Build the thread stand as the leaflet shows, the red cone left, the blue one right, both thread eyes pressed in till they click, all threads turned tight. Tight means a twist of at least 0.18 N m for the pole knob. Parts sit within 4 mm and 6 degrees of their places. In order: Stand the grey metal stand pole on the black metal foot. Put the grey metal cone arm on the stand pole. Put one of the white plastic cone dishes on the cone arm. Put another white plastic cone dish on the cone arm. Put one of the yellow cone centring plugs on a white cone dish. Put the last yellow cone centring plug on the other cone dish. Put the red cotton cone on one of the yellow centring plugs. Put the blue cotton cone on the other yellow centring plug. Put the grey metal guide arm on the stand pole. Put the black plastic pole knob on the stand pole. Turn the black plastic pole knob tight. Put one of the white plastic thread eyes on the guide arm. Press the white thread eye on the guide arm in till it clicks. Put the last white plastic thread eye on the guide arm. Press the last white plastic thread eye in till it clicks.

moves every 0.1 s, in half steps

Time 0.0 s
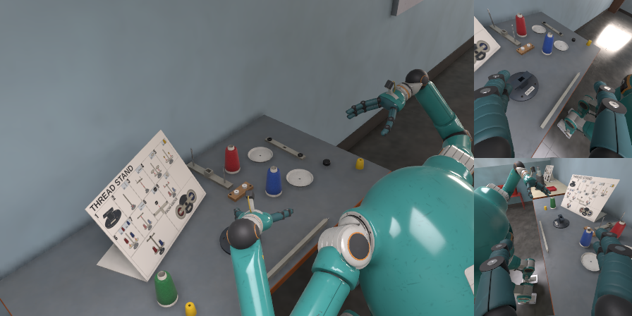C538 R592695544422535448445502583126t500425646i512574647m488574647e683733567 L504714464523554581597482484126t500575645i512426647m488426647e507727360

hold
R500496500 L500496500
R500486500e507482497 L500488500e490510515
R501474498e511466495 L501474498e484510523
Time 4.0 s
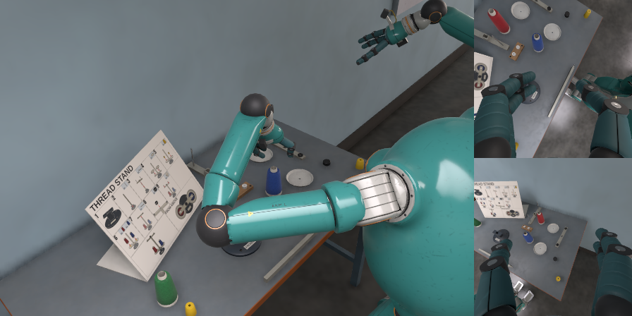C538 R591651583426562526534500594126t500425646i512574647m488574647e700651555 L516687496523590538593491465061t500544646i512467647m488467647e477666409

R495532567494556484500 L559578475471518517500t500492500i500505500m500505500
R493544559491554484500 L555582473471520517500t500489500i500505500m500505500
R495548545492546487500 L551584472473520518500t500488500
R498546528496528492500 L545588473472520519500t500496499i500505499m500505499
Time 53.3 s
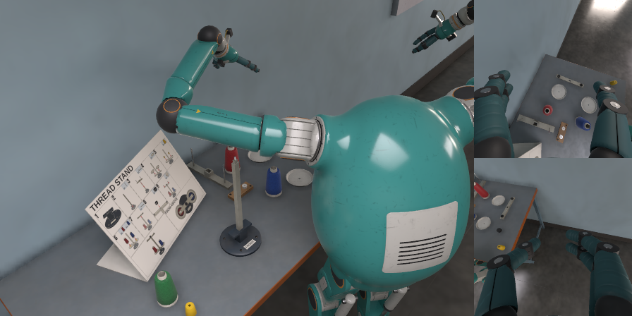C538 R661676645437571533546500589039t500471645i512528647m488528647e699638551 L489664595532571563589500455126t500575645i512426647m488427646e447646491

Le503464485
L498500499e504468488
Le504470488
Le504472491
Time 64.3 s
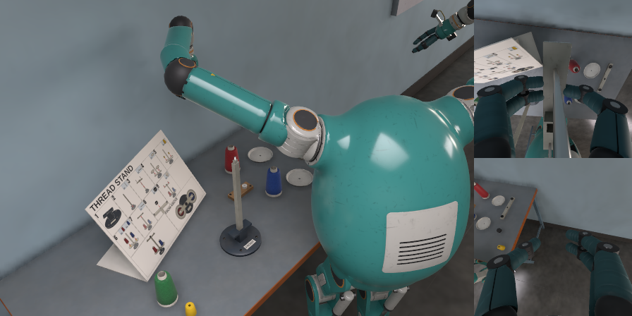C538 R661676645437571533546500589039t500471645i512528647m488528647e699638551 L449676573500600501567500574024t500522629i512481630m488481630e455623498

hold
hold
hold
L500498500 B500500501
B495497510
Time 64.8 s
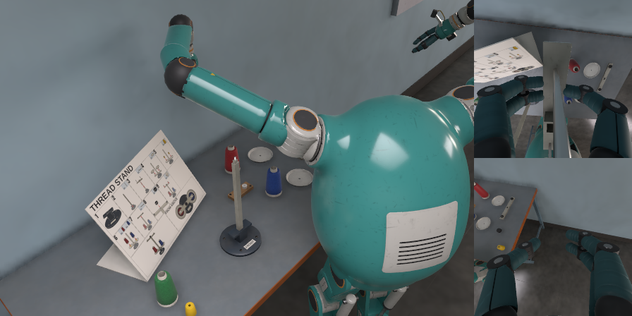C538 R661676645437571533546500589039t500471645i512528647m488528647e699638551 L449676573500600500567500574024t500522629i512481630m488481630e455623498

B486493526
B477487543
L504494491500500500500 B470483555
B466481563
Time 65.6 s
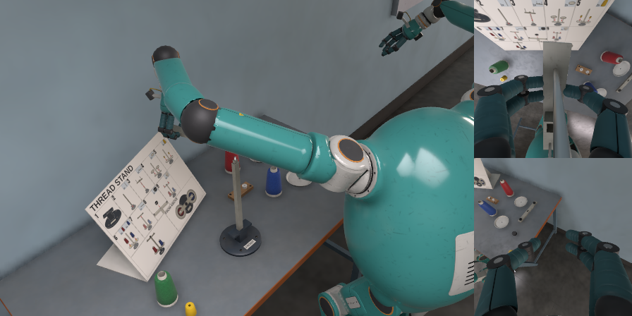C538 R629676642431571514520500598039t500471645i512528647m488528647e691638563 L444676515500600500544500590024t500522629i512481630m488481630e472623441

B492496516
hold
hold
hold
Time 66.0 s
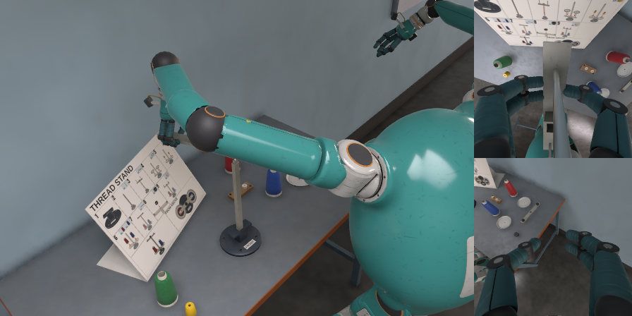C538 R624677641430571511516500599039t500471645i512528647m488528647e690638564 L445676506500600500540500592024t500522629i512481630m488481630e475623437

hold
hold
hold
hold
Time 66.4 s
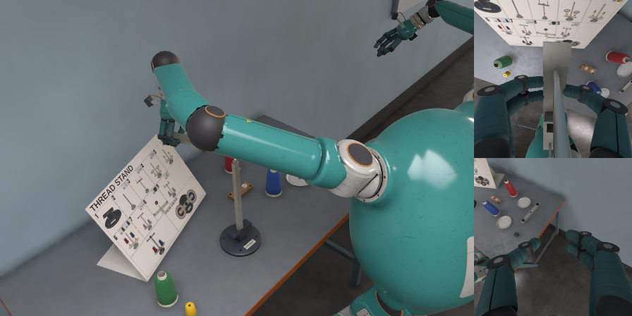C538 R624676641430571511516500599039t500471645i512528647m488528647e690638564 L445676506500600500540500592024t500522629i512481630m488481630e475623437

hold
Lm500515492
hold
L510490492500492500500
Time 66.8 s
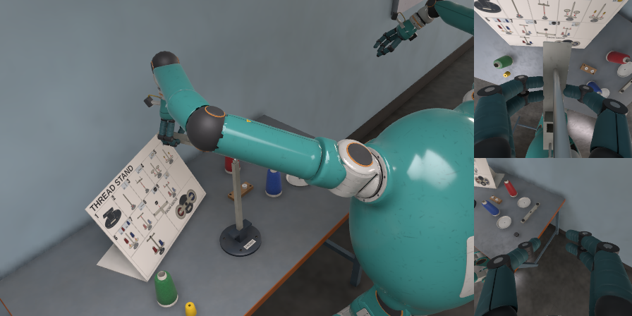C538 R624676641430571511516500599039t500471645i512528647m488528647e690638564 L445676506500600500540500592024t500522629i512481630m488481630e475623437

L524480483498482499500
L543478469499468497500
L558482458501452496500
L566490451501442496500
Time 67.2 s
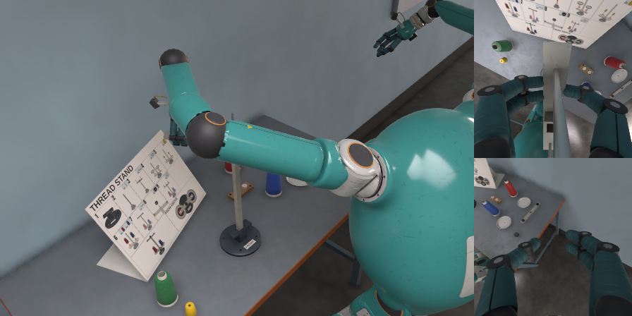C538 R624676641430571511516500599039t500471645i512528647m488528647e690638564 L454672500500600500518500598024t500522629i512481630m488481630e475622428

L567494449499438494500
L566498451499438494500
L566500451499440494500
L567504452501440496500
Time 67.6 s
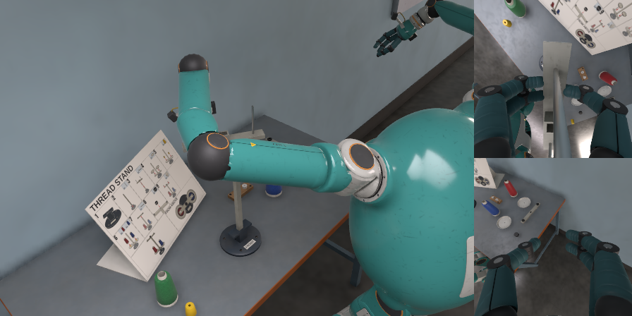C538 R624676641430571511516500599039t500471645i512528647m488528647e690638564 L466672490502600501478500597024t500522629i512481630m488481630e477626414

L567506452501438496500
L565512452501440496500
L559518453501444496500
L546522466501460496500
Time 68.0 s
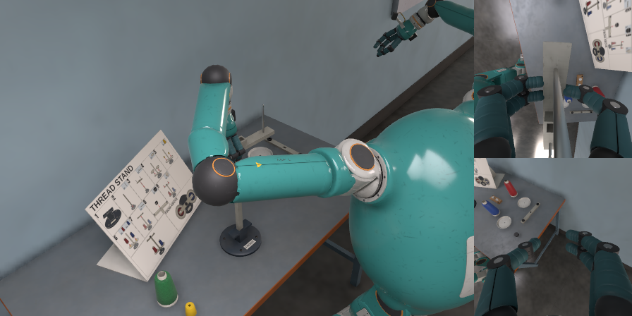C538 R624676641430571511516500599039t500471645i512528647m488528647e690638564 L482675478502600503434499575024t500522629i512481630m488481630e480631402

L529524479501480496500
L514516490
L505506496499498497500
hold
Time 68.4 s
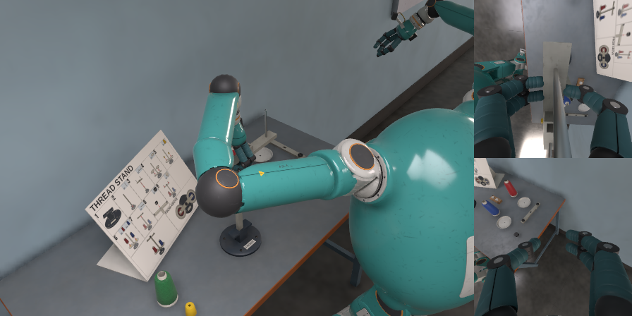C538 R624676641430571511516500599039t500471645i512528647m488528647e690638564 L486678475503600503427500569024t500522629i512481630m488481630e481633399

hold
hold
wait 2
L517500517
L537500538501502503500
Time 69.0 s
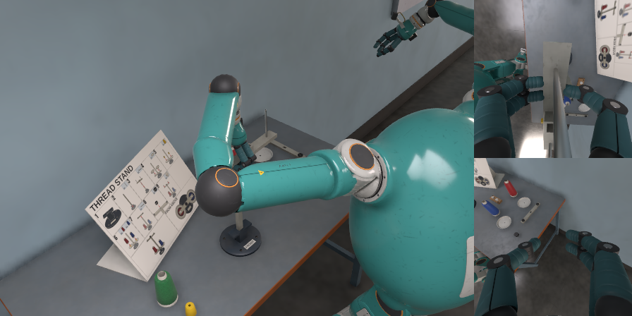C538 R624676641430571511516500599039t500471645i512528647m488528647e690638564 L487679476504600503427501569024t500522629i512481630m488481630e481633400

L552500555499504504500
L559500563
L552500555499502502500e491462566
L539500539e498466552
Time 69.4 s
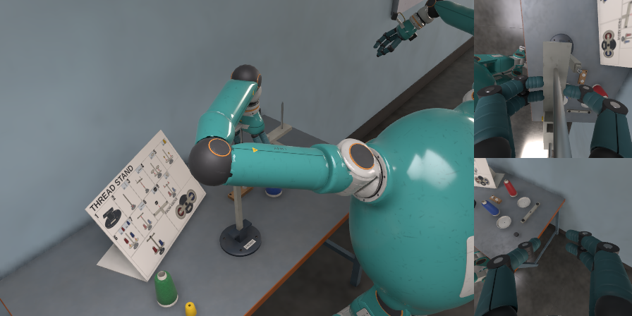C538 R624676641430571511516500599039t500471645i512528647m488528647e690638564 L498679488501600501429500570024t500522629i512481630m488481630e477625415

L521498519
L507498505
hold
hold
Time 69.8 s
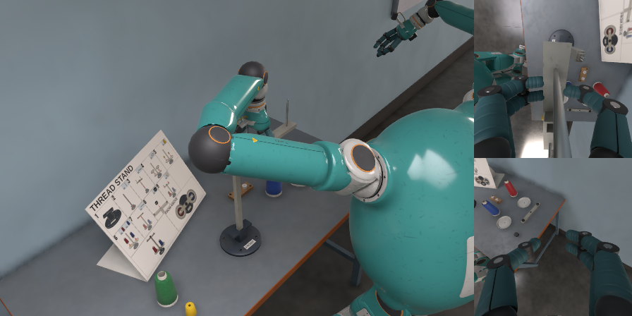C538 R624676641430571511516500599039t500471645i512528647m488528647e690638564 L501679490501600501429499570024t500522629i512481630m488481630e477622418

hold
hold
hold
L477498491499500504500
L455498481498500510500
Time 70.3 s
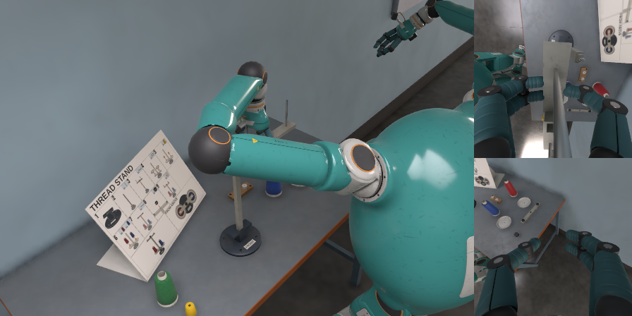C538 R624676641430571511516500599039t500471645i512528647m488528647e690638564 L499679490499600501429499570024t500522629i512481630m488481630e477623417

L442498475497500515500
L438498474496500517500
L436498473496500517500
L438500474496500517500
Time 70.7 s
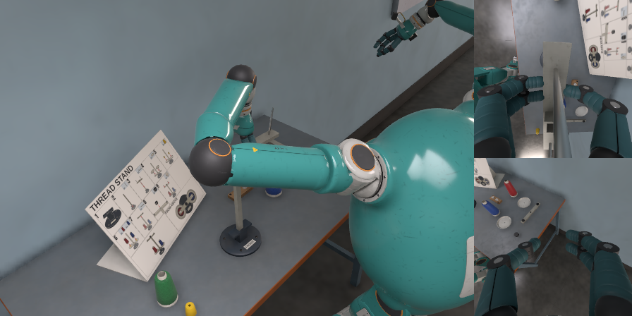C538 R624676641430571511516500599039t500471645i512528647m488528647e690638564 L485679485488599499429492570024t500522629i512481630m488481630e478626412

L452508479498500513500
L467514487499500509500
L483522493
L495526497
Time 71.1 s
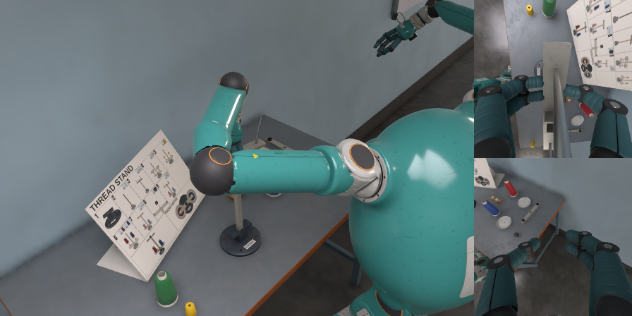C538 R624676641430571511516500599039t500471645i512528647m488528647e690638564 L477682481481598497430489571024t500522629i512481630m488481630e478629408

L503522499
L504516501
L504512501
L504510501
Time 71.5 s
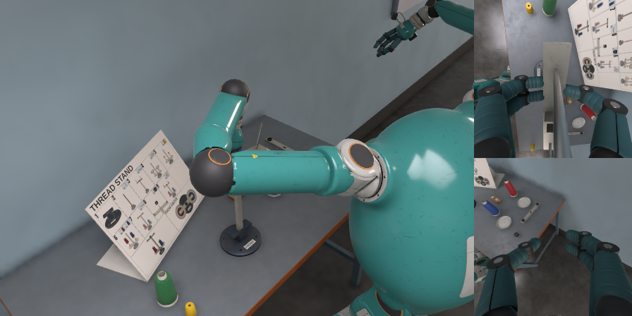C538 R624676641430571511516500599039t500471645i512528647m488528647e690638564 L478686481481598497430489571024t500522629i512481630m488481630e478629408

L503508499500500500500
L500508500
L493506500
L488504499
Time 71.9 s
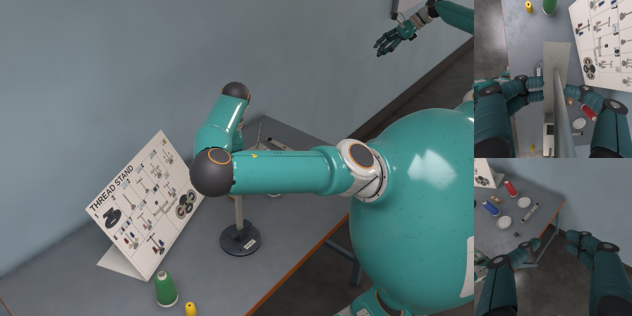C538 R624676641430571511516500599039t500471645i512528647m488528647e690638564 L478688481481598497430488571024t500522629i512481630m488481630e478629408

L487502498
L486500500
L484500499
L484500499
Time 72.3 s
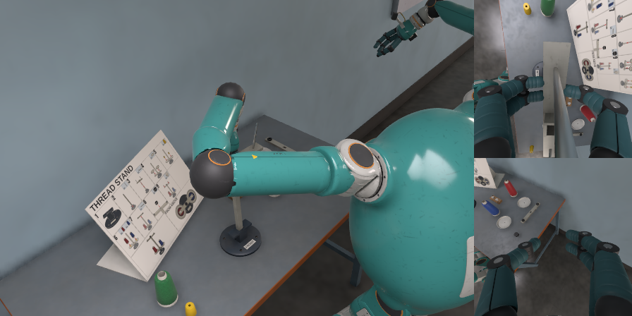C538 R624676641430571511516500599039t500471645i512528647m488528647e690638564 L475688481481598497430489571024t500522629i512481631m488481630e478630408

L486502500
L487502498499500497500
L490504498498498492500
L491508496500498486500
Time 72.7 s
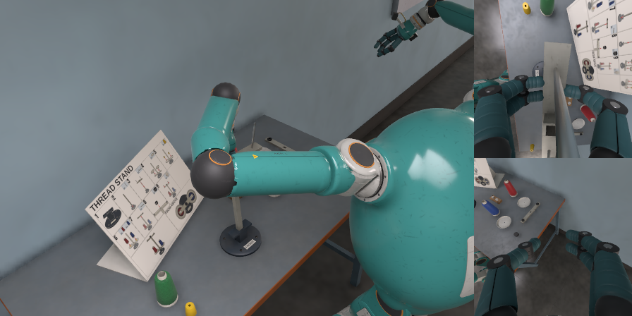C538 R624676641430571511516500599039t500471645i512528647m488528647e690638564 L473688482484599497430491571024t500522629i512481631m488481630e478630408

L491510496500498483500
L493508495499498484500
L498508496502498487500
L502510497502498490500
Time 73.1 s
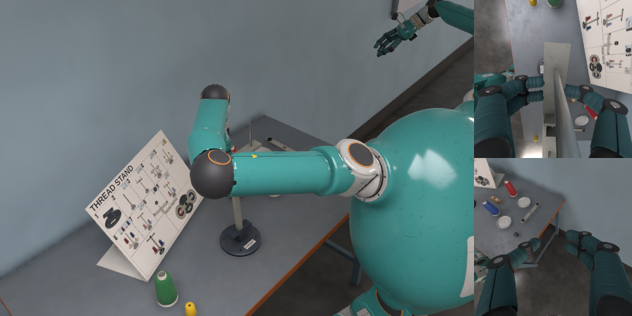C538 R624676641430571511516500599039t500471645i512528647m488528647e690638564 L474690482496600498429499571024t500522629i512481631m488481630e478630407

L505508496502500490500
L508508498503500492500
L513506499505500493500
L516506499
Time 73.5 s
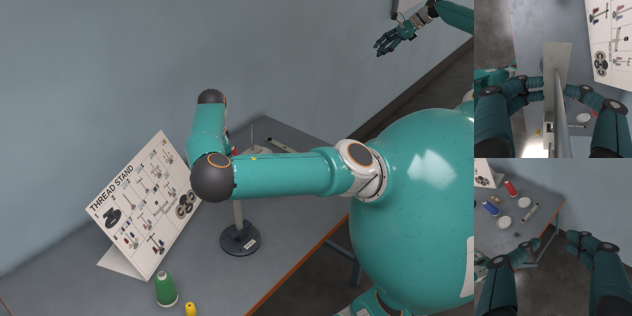C538 R624676641430571511516500599039t500471645i512528647m488528647e690638564 L476692481502600500429502570024t500522629i512481630m488481630e478631406

L510502500
hold
L502498501501500498500
hold
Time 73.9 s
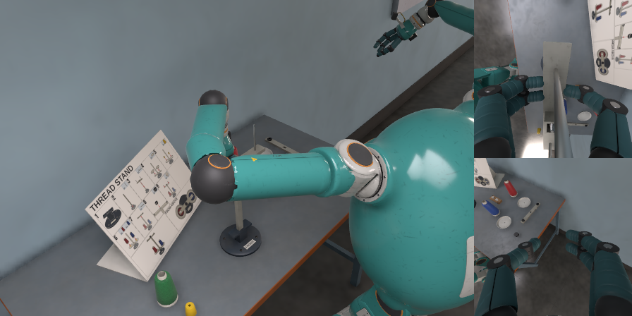C538 R624676641430571511516500599039t500471645i512528647m488528647e690638564 L477692481503600500429502571024t500522629i512481630m488481630e478631406

hold
hold
hold
L498526499
L498552499
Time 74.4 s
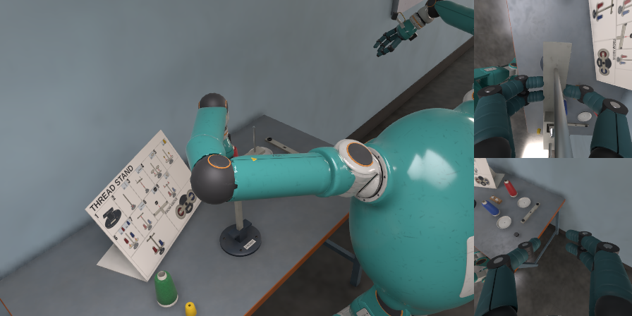C538 R624676641430571511516500599039t500471645i512528647m488528647e690638564 L477696481503600500429502571024t500522629i512481630m488481630e478631406

L500564500500500500500
L500564500
L500566500
L498566499
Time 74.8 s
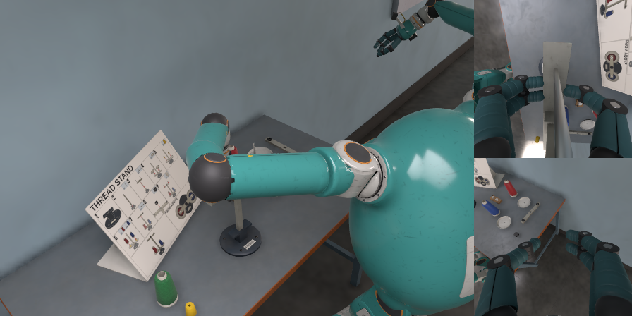C538 R624676641430571511516500599039t500471645i512528647m488528647e690638564 L477711481503600500429502570024t500522629i512481630m488481630e477632408

L498566499
L498566499
L500564500
L501564498
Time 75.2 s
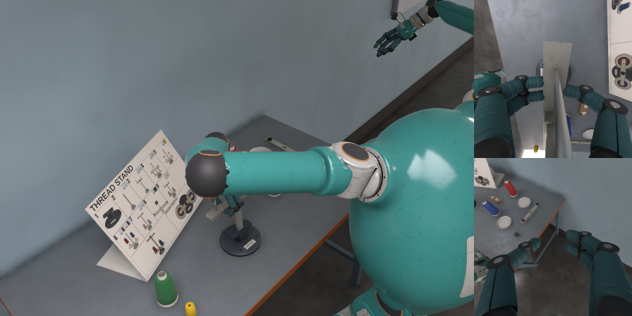C538 R624676641430571511516500599039t500471645i512528647m488528647e690638564 L477725481503600500429502570024t500522629i512481630m488481630e475633413

L498566499502500501500e492504533
L498566499e489504536
L498564499e489510536
L498566496500500500500e484520533
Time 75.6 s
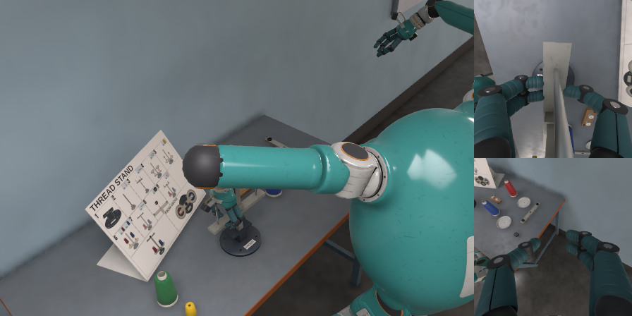C538 R624676641430571511516500599039t500471645i512528647m488528647e690638564 L477740481503600500429502570024t500522629i512481631m488481630e472635420

L498566496e488526531
L496564495e490528532
L496552495e492524526
L493536495
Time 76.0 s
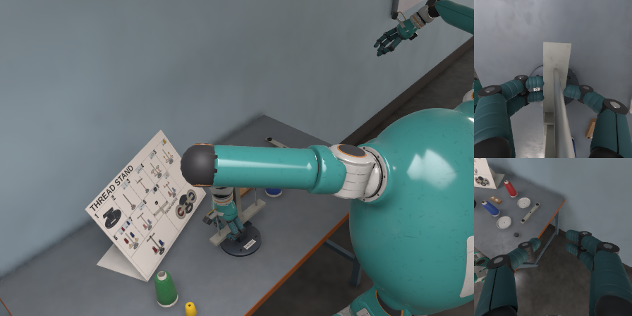C538 R624676641430571511516500599039t500471645i512528647m488528647e690638563 L477752482503600501429502570024t500522629i512481630m488481630e470640427

L496528492
L495520494
L495520494
L495518494
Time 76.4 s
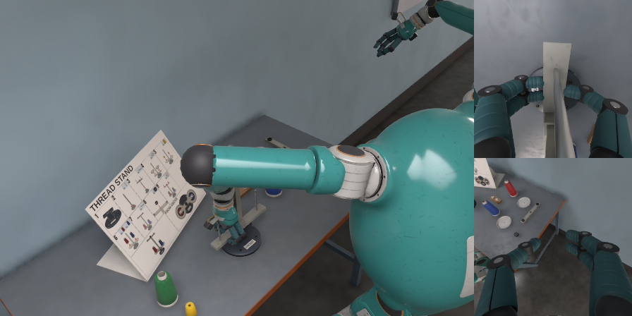C538 R624676641430571511516500599039t500471645i512528647m488528647e690638564 L477757482503600501429502570024t500522629i512481630m488481630e469642430

L495510494
hold
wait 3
L494504491499500502500t500491496i500508497m500508497
Lt500501500i500501500m500501500
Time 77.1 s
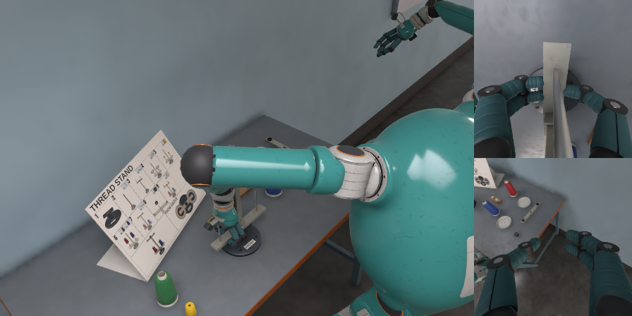C538 R624676641430571511516500599039t500471645i512528647m488528647e690638564 L477757482503600501429501571024t500522629i512481631m488481630e469643431

Lt500502500i500499500m500499500
Lt500502500i500497500m500497500
Lt500503500i500496500m500496500
Lt500507500i500491500m500491500
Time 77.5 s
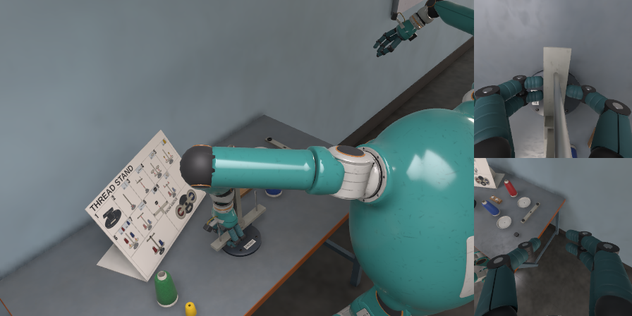C538 R624676641430571511516500599039t500471645i512528647m488528647e690638564 L477758481502600500429501570030t500526629i512479631m488479630e469643431

L500498500t500509501i500491500m500491500
Lt500504500
hold
hold
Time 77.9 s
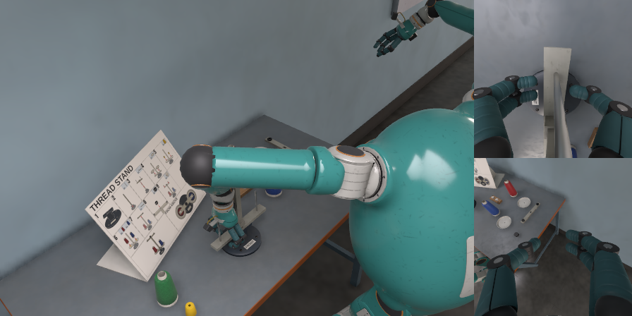C538 R624676641430571511516500599039t500471645i512528647m488528647e690638564 L477757481502600500429501570045t500532629i512470631m488470630e469643431

Lt500499500
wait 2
L500474500
L500444500
L500416500
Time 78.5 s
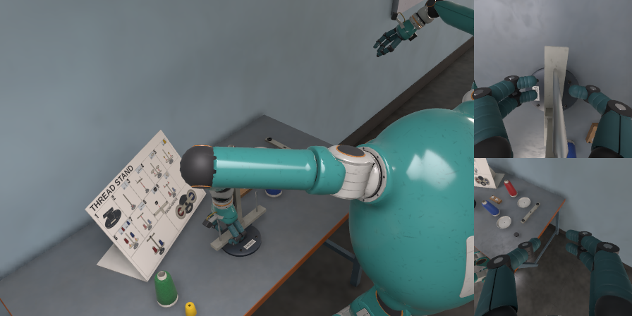C538 R624676641430571511516500599039t500471645i512528647m488528647e690638564 L476752481502600500429501570044t500531629i512470631m488470630e470640427

L501402498
L502394501
L501392503
L499392504496512502500
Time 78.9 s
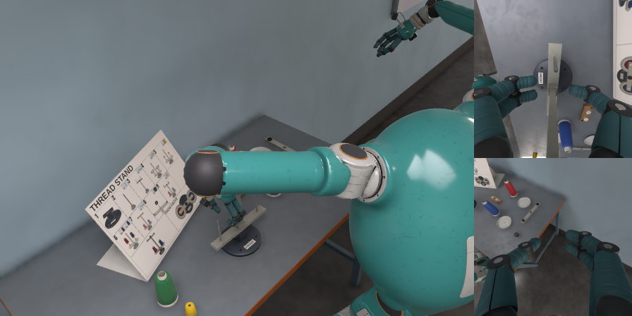C538 R624676641430571511516500599039t500471645i512528647m488528647e690638564 L476729481502600501429501571044t500531629i512470631m488470630e474635414

L495392507491526506500
L489394512489542512500
L480398518487554518500
L471402524488558521500e501478520
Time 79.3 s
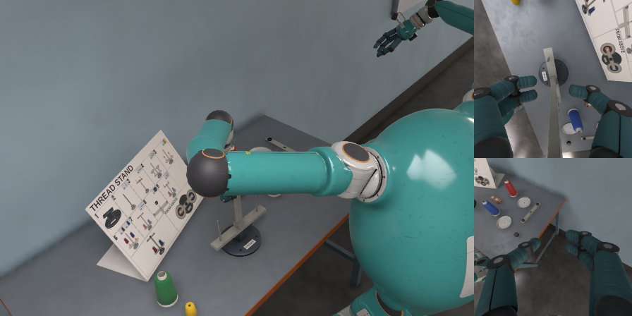C538 R624676641430571511516500599039t500471645i512528647m488528647e690638564 L474706483492600495452501588044t500531629i512470631m488470630e476632412

L462406530490560522500
L456410535494560523500
L451418539496560524500
L445422545500560524500
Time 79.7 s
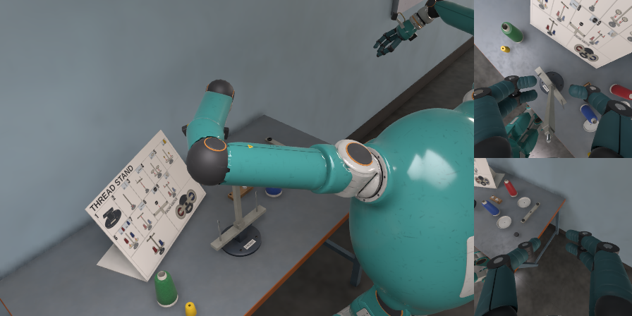C538 R624676641430571511516500599039t500471645i512528647m488528647e690638564 L464687490474596498495501600044t500531629i512470631m488470630e476628416

L443428551503560524500
L447434558505560525500
L452438566507560525500
L468442575510560521500
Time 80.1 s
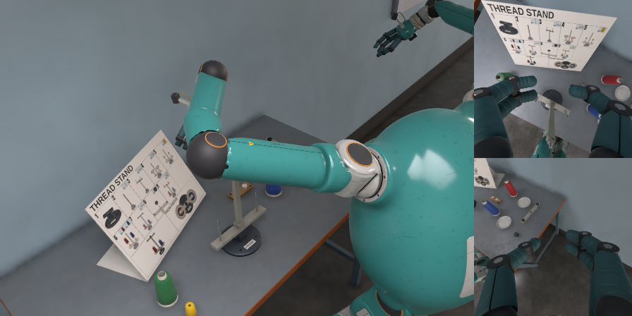C538 R624676641430571511516500599039t500471645i512528647m488528647e690638564 L452672503461590516539500592044t500531629i512470631m488470630e476626419

L489448582512560521500e501488516
L518460586515560520500e502488511
L543470581516558519500
L562482575519558515500
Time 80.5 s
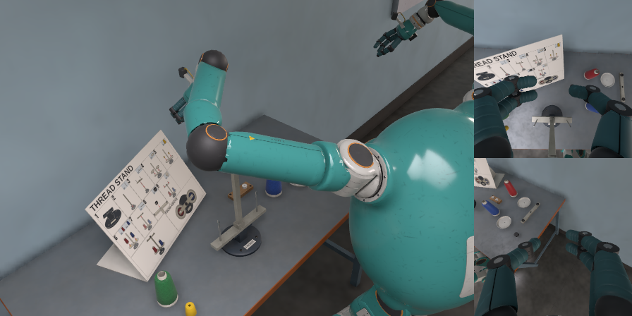C538 R624676641430571511516500599039t500471645i512528647m488528647e690638564 L455663522462582543575501566044t500531629i512470631m488470630e476624422

L571490569521558512500
L577498561520554509500
L576504555517544507500
L561512542509526504500
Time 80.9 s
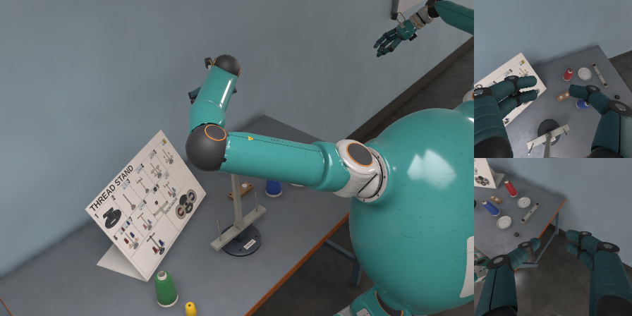C538 R624676641430571511516500599039t500471645i512528647m488528647e690638564 L472662536477572565594500533044t500531629i512470631m488470630e475625423

L541514528504510501500
L521510515
L505504503
hold
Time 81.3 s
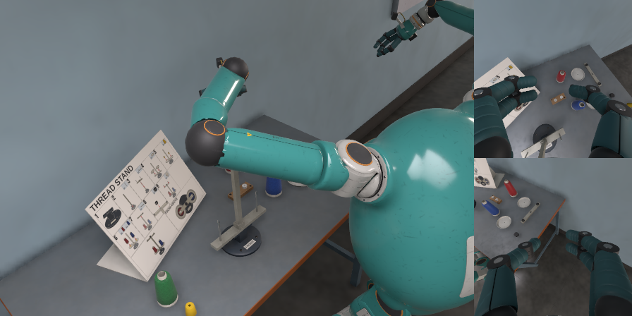C538 R624676641430571511516500599039t500471645i512528647m488528647e690638564 L477663540480571568596500529044t500531629i512470631m488470630e475625426

hold
hold
B501500507
B503500518
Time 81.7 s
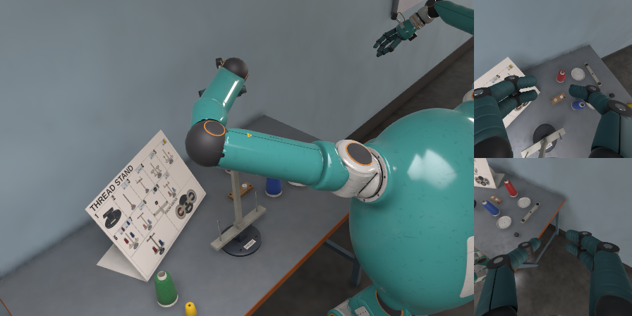C538 R623676641430571511515500599039t500471645i512528647m488528647e689638564 L477664539479571568596500529044t500531629i512470631m488470630e475625425

B506500532
B508501544
L499502502 B509501555
B510501563
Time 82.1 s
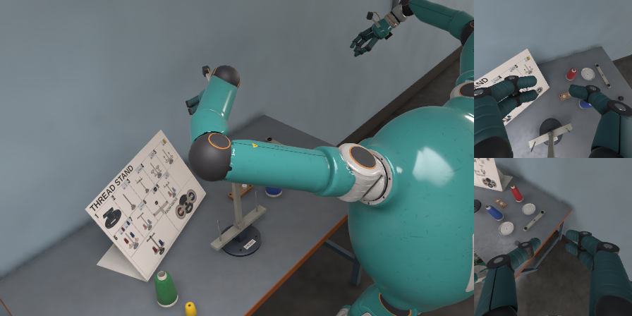C538 R598676644429571502503500600039t500471645i512528647m488528647e673638576 L466664525471571565591500541044t500531629i512470631m488470630e478625412

B511501570
B512501574
B513501576
B513501575
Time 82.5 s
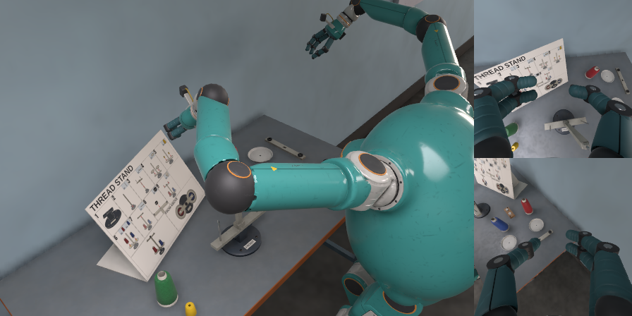C538 R554676642431571486481500598039t500471645i512528647m488528647e643638593 L451664497458571557580500560044t500531629i512470631m488470630e488625389

B512501571
B510501566
B509501558
B508501548
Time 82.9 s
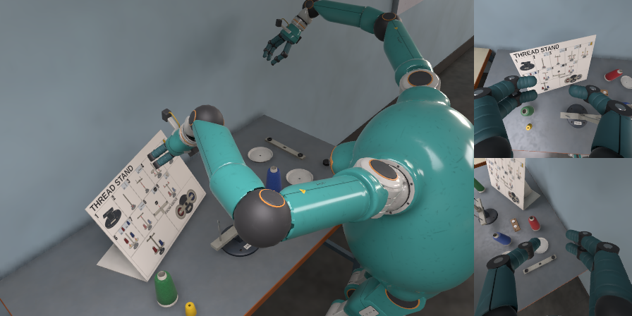C538 R516676632435571473462500592039t500471645i512528647m488528647e612638601 L444664469447571547567500575044t500531629i512470631m488470630e501625371

B506500537
B504500525
B502500512
hold
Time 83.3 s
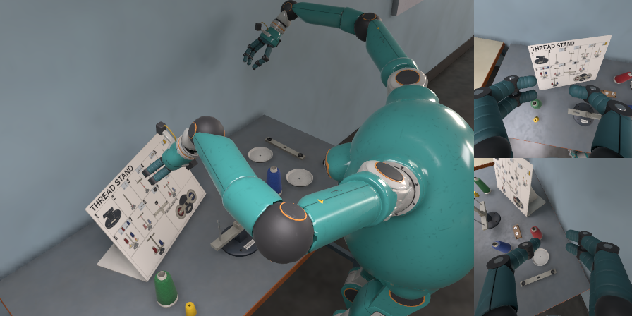C538 R500676626437571468454500589039t500471645i512528647m488528647e599638603 L442664458444571543560500580044t500531629i512470631m488470630e507625365

hold
hold
hold
hold
